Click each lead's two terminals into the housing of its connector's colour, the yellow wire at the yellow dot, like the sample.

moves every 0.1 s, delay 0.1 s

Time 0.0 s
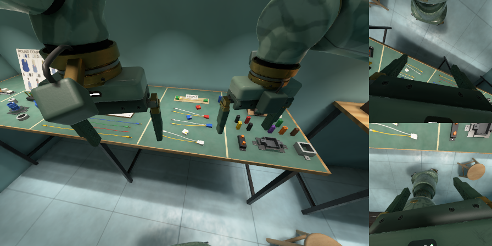C544 R536557303500600500599500511110e607518292 L472548288500600501401500489110e402492269

hold
B501500500
B504501498
R500500500 L500500500 B508503496
B512504494
B515505493
B518506492
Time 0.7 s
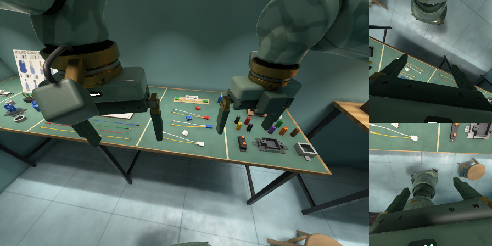C544 R536557303500600500599500511110e607518293 L472548288500600501401500489110e402492269

B521507490
B523507489
B525507488
B526508488
B527509487
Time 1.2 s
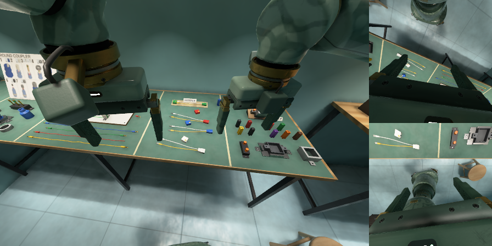C544 R536557303500600500599500511110e607518292 L472548288500600501401500489110e402492269

B526509488
B526508488
B525507488
B523507489
B520507491
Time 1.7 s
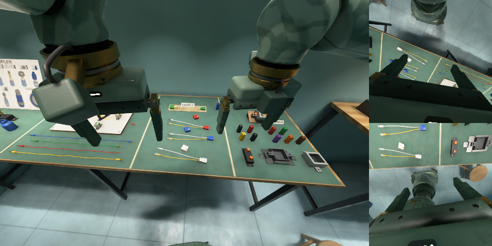C544 R536557303500600500599500511110e607518292 L472548288500600501401500489110e402492269

B517506492
B515505493
B511503495
B507502497
hold
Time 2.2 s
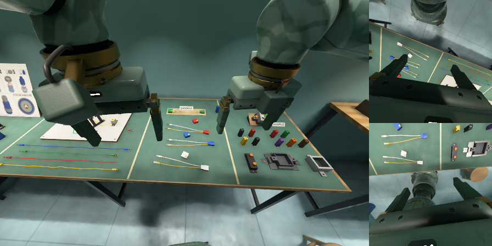C544 R536557303500600500599500511110e607518292 L472548288500600501401500489110e402492269

hold
hold
hold
hold
hold
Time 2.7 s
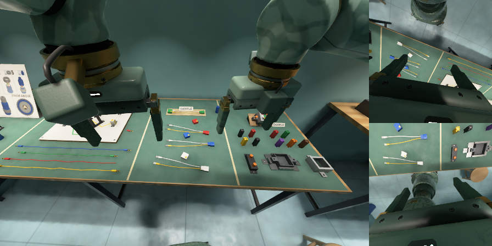C544 R536557303500600500599500511110e606518292 L472548288500600501401500489110e402492269

R500499499 L500499499
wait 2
R498512501500506500460 L502505502498498499460
R496525503500512500460 L504510504497495498460
R495538506500516500460 L506515508495493497460
R495545507500519500460 L507518509494493496479
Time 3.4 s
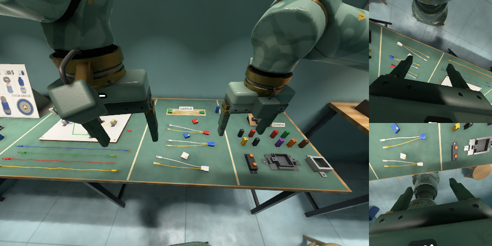C544 R536562304500600500600500503077e606521294 L473550289502600498401501485072e403493271

R494548507500519500460 L507520509495493496500
R493549506500519500488 L508520509495492496500
R493549506500520500500 L508520509495492496500
R494548507501520500500 L507520509494493496500
R494542507501519500500 L507519509495493496500
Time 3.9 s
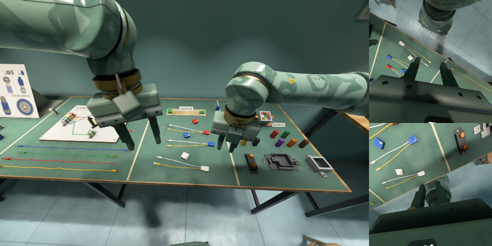C544 R532588308500600499595499468027e604536298 L477561294509599489404506471051e404500277

R494535505500519501500 L508520509495492496500
R495526504500517501500 L508520509495492496500
R497518505501517500500 L508519509495492496500
R498509503501529500500 L507519510495493496500
R499502501500543500500 L507519509494493496500
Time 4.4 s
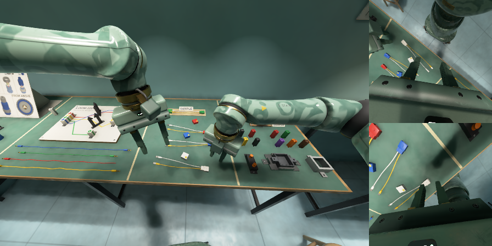C544 R530605311500600500578500438027e601547300 L481572299518596481410509458051e404509283

R500499500500551500500e501516497 L508519509494492496500
R500499499500553500500 L508519510495492496500
R500500499500552499500 L508520510495492496500
R500500499500552499500 L508520509495493496500
R500500500501552500500 L507519510495493496500
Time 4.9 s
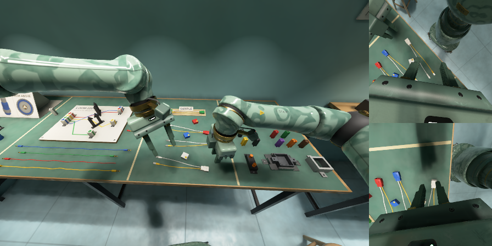C544 R529606311500600499502499400027e601555299 L485583305528592474417510444051e406519287

R500499499501553500500 L508519510495492496500
R500499499500553500500e497517497 L508519510495492496500
R500500500500553499500e497511498 L508519510495492496500
R500500500500552499500 L508519510495492496500
R500499499500552500500e499502500 L508519510495492496500
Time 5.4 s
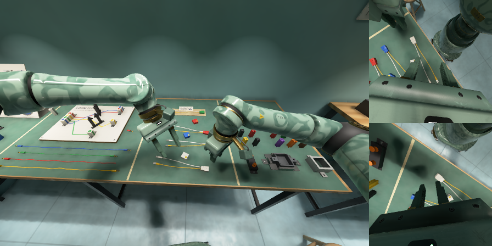C544 R529606311500600500419500441027e600562297 L489593310539587469427509433051e407529290

R500500499500552500500e501499501 L508519511495493496500
R500500500500553500500e500497501 L508518512495493496500
R500499500500552500500e499500500 L508517511495492496500e506524502
R500499499500553499500e499501500 L509518511494492497500e505529501
R500500499500553499500e499499501 L509518512494492497500
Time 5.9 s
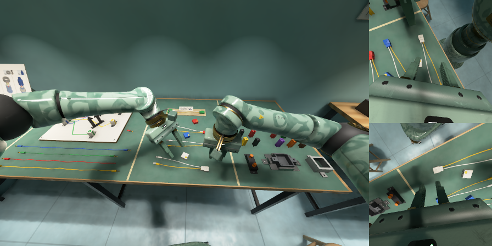C544 R529606311500600500405500532027e600562297 L493603316549581467437507423051e410540292

R500500500500553500500e500498501 L509518512495492496500e507526500
R500499500500552500500e501500500 L508515511495492496500e506526499
R500499499500553500500e500501500 L507512510495492496500e506526498
R500500499500552500500e500499500 L506507509496493497500e505520497
R500500500500548500500 L505504506497495497500e503514498
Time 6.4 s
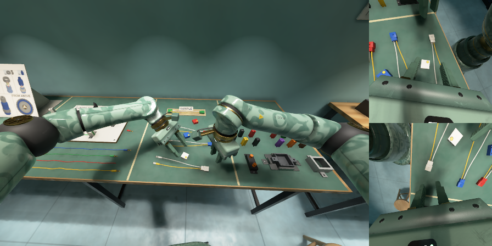C544 R529605311500600500473500596027e600562297 L497612323559573466449501414051e414555292

R500499500500531500500 L503501503498497498500e502507499
R500500499500512500500 L501500501
hold
hold
hold
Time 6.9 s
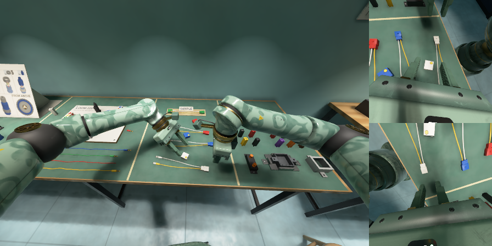C544 R529606311500600500519500598027e599564297 L498613325563571467453500412051e415558292

hold
hold
L500499499
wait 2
L501509499500499500485
L502518498
L503522497
L503519497
